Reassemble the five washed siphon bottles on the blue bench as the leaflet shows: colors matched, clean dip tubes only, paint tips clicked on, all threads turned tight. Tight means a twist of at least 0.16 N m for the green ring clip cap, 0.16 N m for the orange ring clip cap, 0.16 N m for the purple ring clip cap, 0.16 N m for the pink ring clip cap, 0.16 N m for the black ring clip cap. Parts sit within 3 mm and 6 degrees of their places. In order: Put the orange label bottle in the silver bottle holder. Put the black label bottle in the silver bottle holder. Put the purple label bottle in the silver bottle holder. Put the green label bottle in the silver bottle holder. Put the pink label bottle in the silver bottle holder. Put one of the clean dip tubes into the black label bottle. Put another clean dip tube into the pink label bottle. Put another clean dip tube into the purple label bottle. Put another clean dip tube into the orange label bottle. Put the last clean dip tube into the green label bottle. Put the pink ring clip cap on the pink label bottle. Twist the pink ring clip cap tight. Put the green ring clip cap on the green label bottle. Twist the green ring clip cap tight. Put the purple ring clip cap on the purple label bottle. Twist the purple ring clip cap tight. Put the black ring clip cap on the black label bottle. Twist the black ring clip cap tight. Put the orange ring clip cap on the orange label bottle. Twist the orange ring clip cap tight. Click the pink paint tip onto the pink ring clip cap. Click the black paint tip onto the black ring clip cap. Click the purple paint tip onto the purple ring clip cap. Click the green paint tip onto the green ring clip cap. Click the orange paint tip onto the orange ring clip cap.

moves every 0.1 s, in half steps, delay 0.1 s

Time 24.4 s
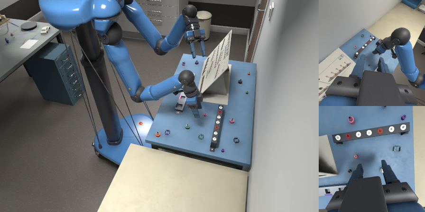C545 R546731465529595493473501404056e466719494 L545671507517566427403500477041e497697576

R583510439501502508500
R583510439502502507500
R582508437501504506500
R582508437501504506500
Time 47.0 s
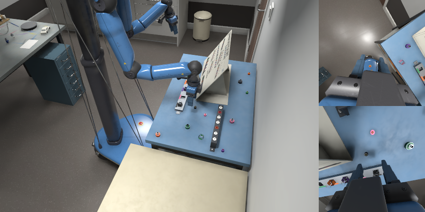C545 R538737492500600501460501408056e459684502 L521712650523597511544500410041e441686611

R513500398498506499500
R513498395498506499500
R513498395499506502500
R513500398499508502500
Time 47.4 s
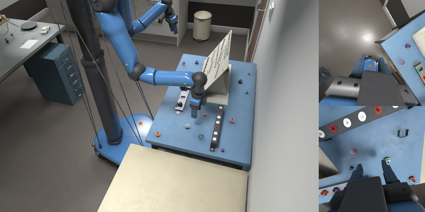C545 R542737468500600501456501410056e465682496 L521712650523597511544500410041e441686611

R514500400498508499500
R511502406498506499500
R510504418498504499500
R508508442498504499500
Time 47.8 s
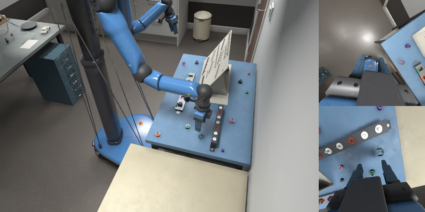C545 R544737447500600501452501413056e474677486 L521712650522597511544500410041e441686611

R505512465
R501508486
R500500497
hold
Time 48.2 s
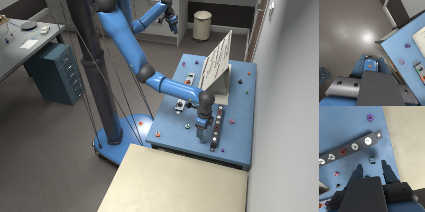C545 R545739440500600500450501413056e477674482 L521712650522597511544500410041e441686611

R500500500
hold
R500504500
R498522499
R498542499
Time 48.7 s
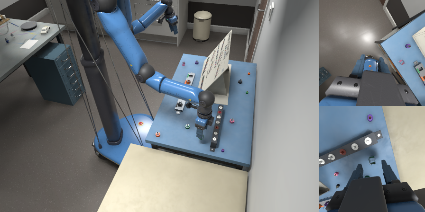C545 R545740440501600500450500413056e477674481 L521712650522597511544500410041e441686611

R498544499
R498536499
R500520500500502500500
hold
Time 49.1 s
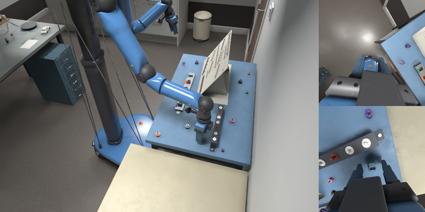C545 R545749440500600500450500413056e478674481 L521712650522597511544500410041e441686611

R500498500
R500498500500500500460
R500498500500500500460
R500498500500500500460
hold
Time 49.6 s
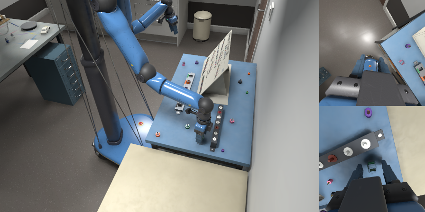C545 R545749440500600500450500414056e478673481 L521712650522597511544500410041e441686611

R500500500500500500460
R500500500500500500463
hold
hold
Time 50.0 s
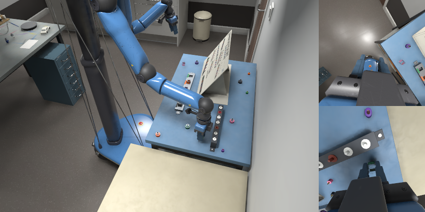C545 R545749440500600500450500414022e479673481 L521712650522597511544500410041e441686611

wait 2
R499476502
R499450504
R499430520500498500500
R499422540
